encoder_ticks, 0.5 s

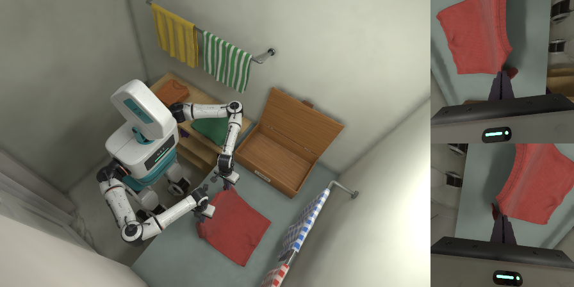R joints 100 25 -94 97 -89 91 -30, 479 -91 970, 13 -7 -99, 97 21 11, 2. L joints 103 36 -97 105 90 -84 -21, 482 134 970, 18 0 -98, -98 1 -18, 2. Torso joints 354. Base. Camera 682 -361 2303, -27 44 -86, 80 59 5
3185,2327,980,3154,1033,3084,1709,2,3218,2456,940,3248,3073,1097,1811,2,354,0,0,2048

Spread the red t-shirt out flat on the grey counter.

3188,2239,960,3049,1065,3165,1489,0,3214,2449,943,3229,3094,1085,1797,0,354,0,0,2048
